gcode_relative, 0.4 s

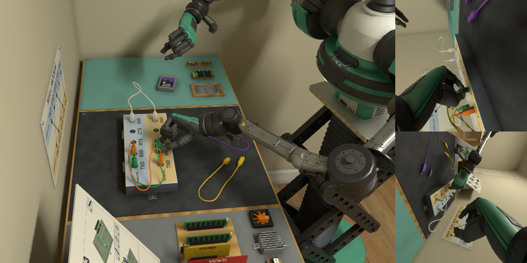R 475 -344 1021, 82 -3 -57, 3 100 -1, 14, tips 15 27 124, 15 68 126, 6 43 74, -10 40 66, -21 39 59. L 571 -86 875, 82 10 -57, -14 99 -3, 0, tips 12 -40 123, 15 -60 126, 7 -45 63, -10 -43 56, -22 -42 51. Base. Camera 842 734 1629, -33 -71 -63, -93 37 7

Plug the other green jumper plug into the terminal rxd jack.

T2 G91 G1 X-0.8 Y-1.5 Z4.4 A-0.1 B0.1 C0.1 S0.0
T2 M100 (thumb) -6.8 25.9 16.2
T2 M100 (index) -6.9 -30.0 20.4
